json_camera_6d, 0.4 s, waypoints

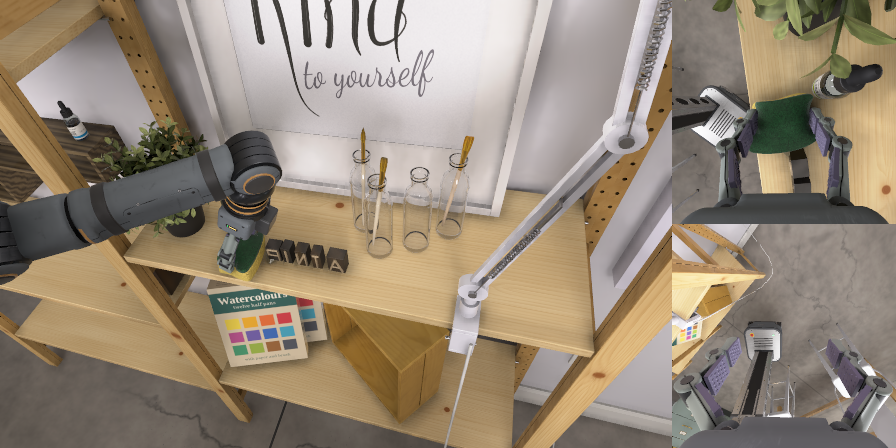R 395 179 288, 10 65 75, 48 63 -61, 106. L -166 39 766, -25 52 82, 36 -73 57, 67. Camera 612, -10 -65 -75
{"right": {"position": [0.395, 0.179, 0.288], "rotation": [0.873, -0.419, 0.249, 0.477, 0.632, -0.611], "gripper": 0.106}, "left": {"position": [-0.166, 0.039, 0.766], "rotation": [-0.896, -0.443, 0.004, 0.365, -0.733, 0.573], "gripper": 0.067}}

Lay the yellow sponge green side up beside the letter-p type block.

{"right": {"position": [0.396, 0.179, 0.289], "rotation": [0.874, -0.419, 0.248, 0.477, 0.632, -0.611], "gripper": 0.106}, "left": {"position": [-0.158, 0.036, 0.769], "rotation": [-0.902, -0.431, -0.002, 0.352, -0.740, 0.574], "gripper": 0.066}}
